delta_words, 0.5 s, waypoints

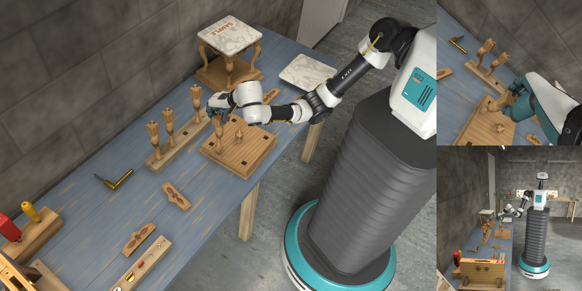R -2 1009 907, -2 100 9, -82 -6 58, 26, tips 15 27 124, 20 67 126, 3 68 125, -12 59 122, -28 61 110. Base. Camera 1268, 0 79 62, 100 0 0

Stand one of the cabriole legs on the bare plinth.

R right 97 up 1 near 29 tipnear 4 cw 1 tipright 1 close 15t503530488i500478493m501489496r500500500l500500500
